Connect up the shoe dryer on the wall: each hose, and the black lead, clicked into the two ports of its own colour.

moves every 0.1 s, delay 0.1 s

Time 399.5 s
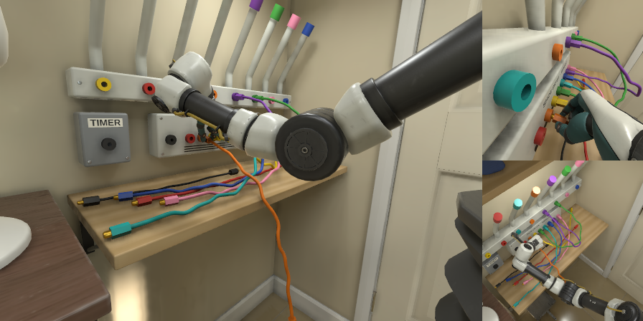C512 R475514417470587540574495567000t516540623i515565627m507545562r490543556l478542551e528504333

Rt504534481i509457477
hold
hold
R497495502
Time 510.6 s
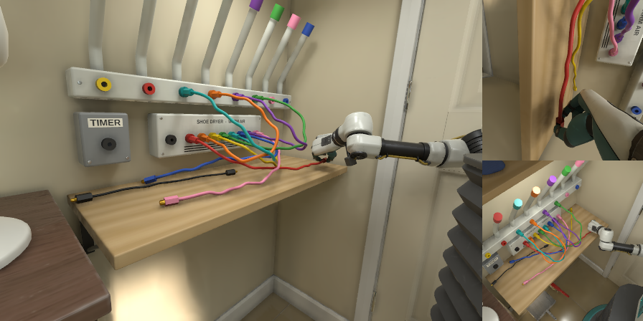C512 R582538463537559572409509539004t516534624i516560626m507545562r490543556l478541550e660514391

R502506500t501514496i503484494r500500499l500501500
Rt500512497i501486495
Rt501512496
hold
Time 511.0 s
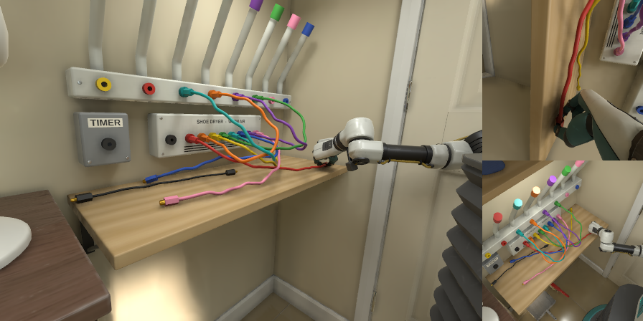C512 R582541463537559572409509540004t516533624i516560626m507545562r490543555l478542550e660514390

hold
hold
R500499499
hold
R499499500
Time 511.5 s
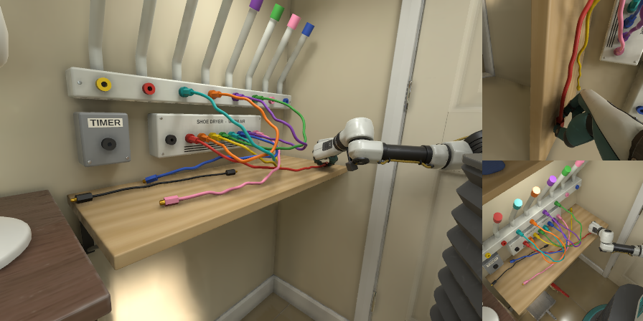C512 R582541463537559572409509540004t517533624i516560626m507545562r490543555l478542550e660515390

hold
hold
hold
R501498499t500510497i502489496
Rt500503499i501496499
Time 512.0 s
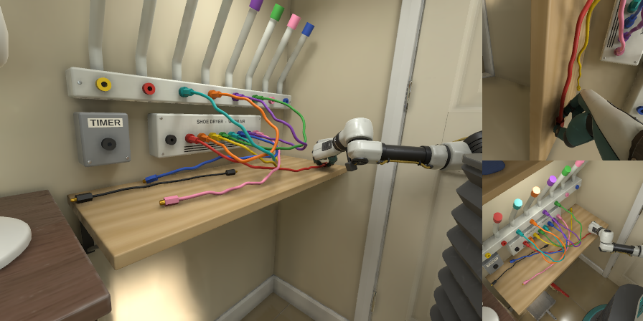C512 R582541463537559572409509540004t517533624i516560626m507545562r490543555l478542550e659515390

Rt500499500i500501500
Rt500497500i499503500
Rt500496500i500503499
Ri500502499
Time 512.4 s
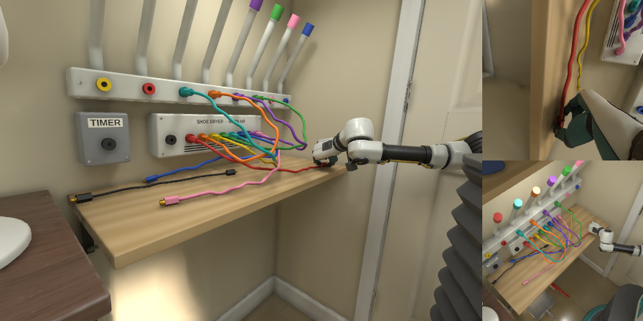C512 R582541463537559572409509540008t517531624i515563626m507545562r490543555l478542550e659515390

Ri500501500
Rt499500500i499502500m500499505r500498504l500500503
Rt499499500i500501500m500499504r500499504l500499504
Rm500499507r500498507l501497506
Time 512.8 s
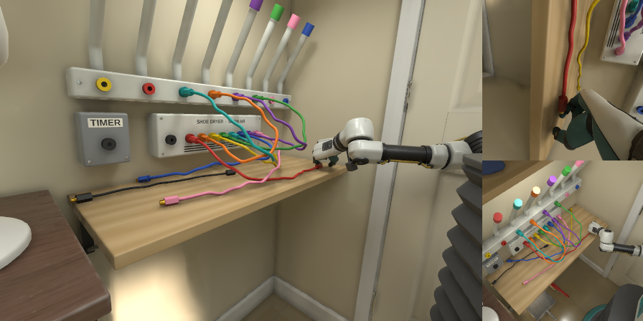C512 R582541463537559572409509540011t516529624i515566625m507544565r490542557l478542552e659515390

Rm500500503r500499504l501499503
Rm500498505r500500502l501498504
Rt499500501m500499504r500500502
R500495499l501499503
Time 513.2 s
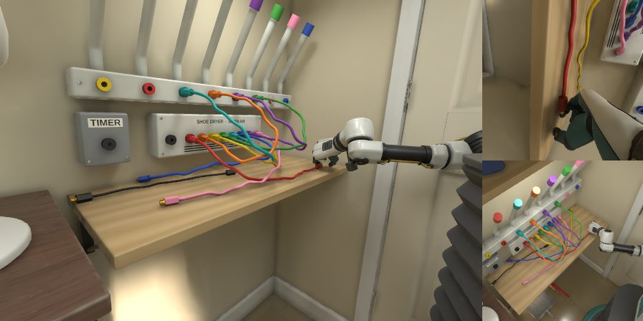C512 R582541463537559572409509540011t516528624i515566625m507543570r490541562l478540557e659515390

R500491499r500500502
R500485499m500501502r500500502l500500501
R499482499
R498481500
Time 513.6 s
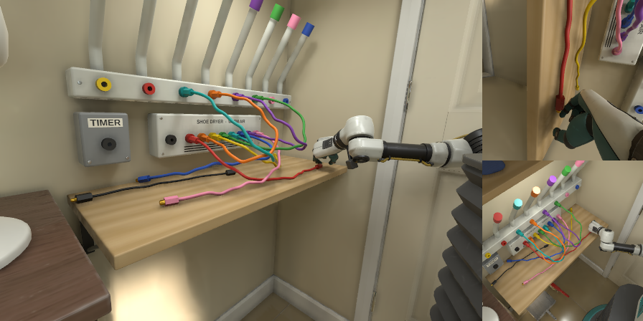C512 R582537463537558572409509540011t515528625i515566625m507543574r490541565l478539559e660512393

R495482503
R487482511500498500500r500500501
R478480520500495500500
R469481528500490500500
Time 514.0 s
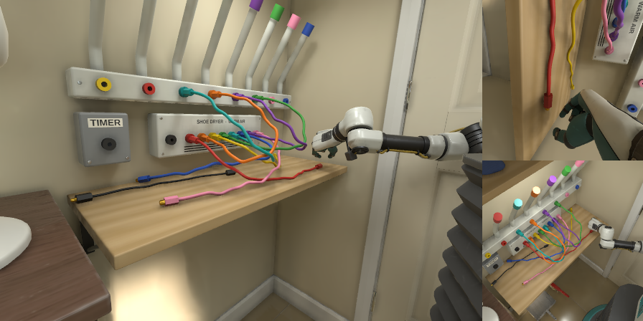C512 R579532466536559572408509538011t515528625i515566625m507543574r490541566l478539559e657510397

R464484533501487501500
R461488535501484501500
R461490536501482501500
R461493537501481500500
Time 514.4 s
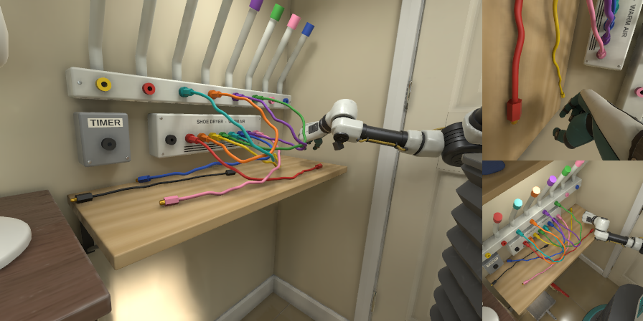C512 R566527479524559578403509523011t515528625i515566625m507543574r490541566l478539559e644511400

R462496538501481500500
R462500538500482500500
R463503537500484500500
R466507533500487500500
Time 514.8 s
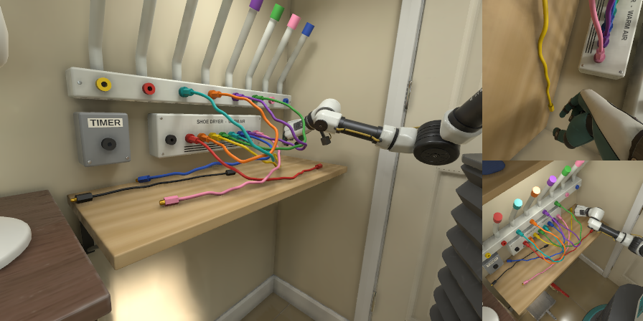C512 R549526495504559581400510498011t515528625i515566625m507543574r490541566l478539559e627509404

R471510528500489500500
R480511518500492500500
R489510509
R496506502
